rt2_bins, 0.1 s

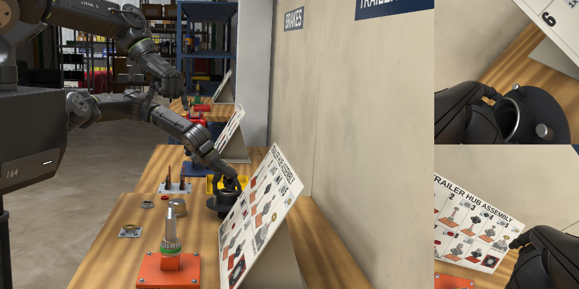R 457 74 1229, 0 0 -100, 100 0 0, 61, tips 13 -11 103, 13 89 104, 5 36 63, -9 34 56, -18 32 50. L 470 447 907, 0 0 -100, -96 -28 0, 35, tips 13 -11 105, 17 -80 105, 5 -37 54, -8 -34 49, -18 -34 44. Base. Camera 953 -880 1368, -35 91 -21, 93 37 2

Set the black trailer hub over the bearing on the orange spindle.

0 128 128 128 128 128 128 63 128 128 128 128 128 128 128 128 128 128 128 128 128 128 128 125 127 128 128 128 128 192 128 128 128 128 129 127 128 127 127 128 128 128 128 128 128 128 128 128
